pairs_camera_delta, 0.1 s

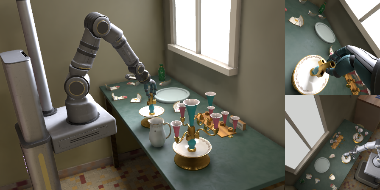R 44 2 1548, 8 92 39, 64 -35 69, 14, tips 10 24 104, 21 50 105, 4 51 105. Base. Camera 761, -7 -92 -38

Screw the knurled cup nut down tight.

position x=+0 y=+1 z=+0 rotation rx=-0.8 ry=-0.9 rz=-0.3 grip=-14 thumb thumb_x=+9 thumb_y=+14 thumb_z=-4 index index_x=-2 index_y=-7 index_z=-2 middle middle_x=+0 middle_y=-9 middle_z=-3
